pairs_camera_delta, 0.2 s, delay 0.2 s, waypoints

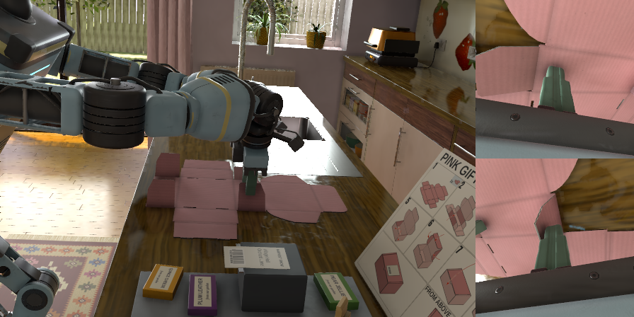R 28 66 1132, -7 83 55, 4 55 -83, 0. L 22 50 1305, -5 100 6, 6 6 -100, 0. Base. Camera 1270, 7 -95 -32

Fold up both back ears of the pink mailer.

R: position x=-4 y=+21 z=+42 rotation rx=+0.0 ry=+0.1 rz=+0.0 grip=+1 | L: position x=-1 y=+3 z=+1 rotation rx=+0.1 ry=+0.0 rz=+0.2 | base forward=+0 left=+0 turn_left=+0.0
